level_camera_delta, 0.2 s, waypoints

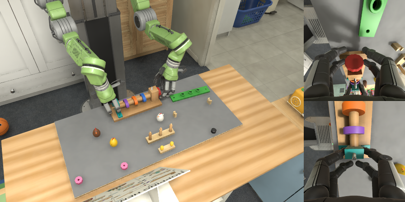R -159 812 676, 16 98 8, 45 0 -89, 31, tips 18 -23 147, 18 24 147, -18 10 143, -18 -11 143. L 63 817 783, -27 95 -19, 40 -7 -91, 36, tips 18 26 147, 18 -26 146, -18 -30 147, -18 30 147. Base. Camera 869, 2 75 66, 100 -2 0

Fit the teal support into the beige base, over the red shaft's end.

R500500500500500500485t500505498i501493498m500500500r500500500 L500500500500500500509t500506500i500494500m500535486r500465486 B500500500
